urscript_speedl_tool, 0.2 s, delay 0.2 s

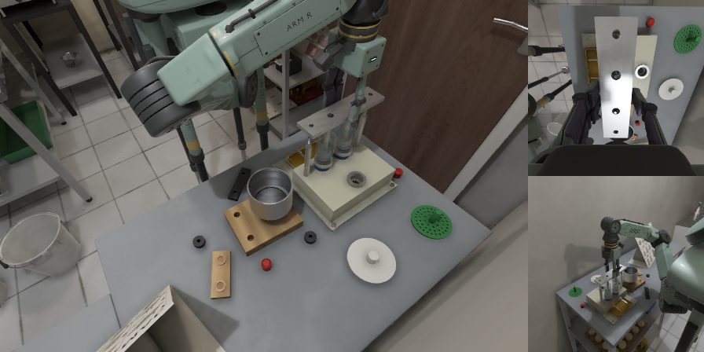R 141 380 477, 0 100 0, 56 0 -83, 49. Base. Camera 609, -4 78 62, 100 6 0

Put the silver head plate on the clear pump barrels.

speedl(in_tool([0.002, 0.002, 0.024, 0.00, 0.00, 0.00]), a=5)
rq_move(171)
set_base([0.000, 0.000, 0.00])
